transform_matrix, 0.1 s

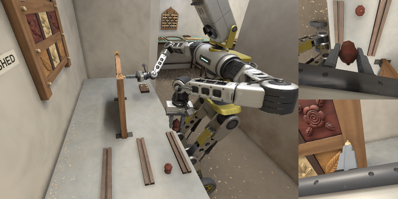R 527 -351 209, 100 0 -1, 0 -100 1, 0. L 356 270 222, 0 0 -100, 99 -17 0, 37. Base. Camera 602 776 695, -19 -83 -53, -98 20 3
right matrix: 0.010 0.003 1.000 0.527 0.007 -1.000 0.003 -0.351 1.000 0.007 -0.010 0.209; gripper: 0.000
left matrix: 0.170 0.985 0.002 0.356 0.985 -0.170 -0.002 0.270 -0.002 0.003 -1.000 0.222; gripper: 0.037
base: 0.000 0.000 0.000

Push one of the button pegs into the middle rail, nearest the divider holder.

right matrix: 0.011 0.002 1.000 0.529 0.006 -1.000 0.002 -0.350 1.000 0.005 -0.011 0.209
left gripper: 0.027
